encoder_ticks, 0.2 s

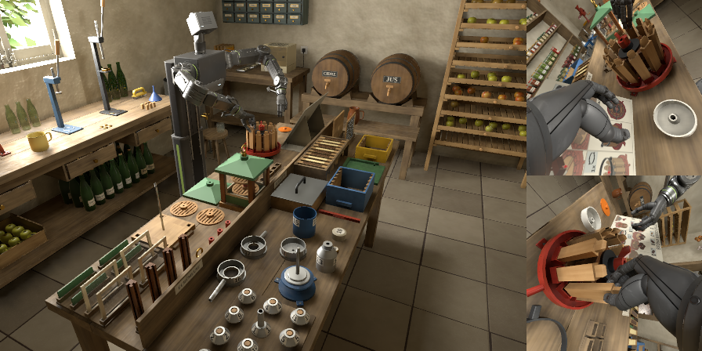R joints 90 45 -124 135 14 -47 40, 401 -66 176, 46 -11 -88, 25 97 1, 11, tips 13 28 104, 21 52 105, 6 52 105, -9 35 47, -18 35 43. L joints 98 73 -124 116 100 -32 -31, 431 244 179, 0 0 -100, -48 88 0, 47, tips 12 -9 105, 20 -68 105, 5 -69 106, -8 -34 56, -18 -33 50. Torso joints 840. Base. Camera 1334 -1715 907, -41 78 -47, 89 46 -2
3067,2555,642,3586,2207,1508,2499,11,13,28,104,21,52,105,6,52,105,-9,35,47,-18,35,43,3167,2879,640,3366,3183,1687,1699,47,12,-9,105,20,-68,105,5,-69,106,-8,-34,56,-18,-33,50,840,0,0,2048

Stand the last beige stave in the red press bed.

3061,2555,641,3580,2202,1511,2499,0,15,49,95,19,41,101,5,43,101,-9,35,47,-18,35,43,3167,2879,640,3366,3183,1687,1699,47,12,-10,105,20,-69,105,5,-69,106,-8,-34,56,-18,-33,50,840,0,0,2048
